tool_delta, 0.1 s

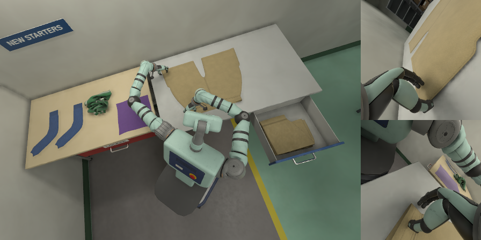R -83 1165 522, 6 100 1, -97 6 -24, 39, tips 13 15 104, 18 65 105, 4 68 105. L -302 1164 892, -1 99 17, -91 6 -41, 39, tips 13 -15 104, 18 -66 105, 4 -68 105. Base. Camera 1986, -13 92 37, 99 14 0

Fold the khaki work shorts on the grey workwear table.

R500501503501500500508t500494500i500503500m500500500 L500500502501500500508t500506500i500497500m500498500 B500500500
